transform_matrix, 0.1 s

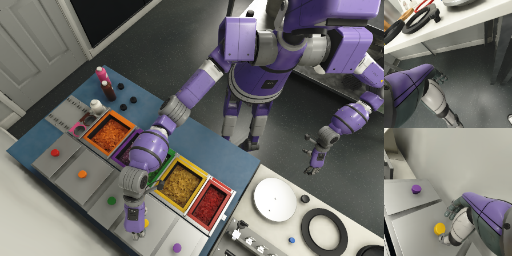R 584 -516 1018, 0 0 -100, 100 -9 0, 41, tips 15 19 124, 24 75 125, 6 75 125, -10 40 66. L 273 279 750, -25 0 -97, -97 1 25, 96, tips 15 12 123, 21 -106 124, 4 -106 125, -13 -107 122. Base. Camera 649 -369 1894, -45 3 -89, 1 100 3
right matrix: 0.092 0.996 0.000 0.584 0.996 -0.092 -0.004 -0.516 -0.004 0.000 -1.000 1.018; gripper: 0.041; thumb: 0.015 0.019 0.124; index: 0.024 0.075 0.125; middle: 0.006 0.075 0.125; ring: -0.010 0.040 0.066
left matrix: -0.006 -0.969 -0.246 0.273 -1.000 0.006 -0.001 0.279 0.002 0.246 -0.969 0.750; gripper: 0.096; thumb: 0.015 0.012 0.123; index: 0.021 -0.106 0.124; middle: 0.004 -0.106 0.125; ring: -0.013 -0.107 0.122
base: 0.000 0.000 0.000

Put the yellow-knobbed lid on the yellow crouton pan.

right matrix: 0.091 0.996 0.003 0.585 0.996 -0.091 -0.004 -0.514 -0.004 0.003 -1.000 1.017; thumb: 0.015 0.019 0.125
left matrix: -0.006 -0.969 -0.247 0.273 -1.000 0.006 -0.001 0.279 0.003 0.247 -0.969 0.750
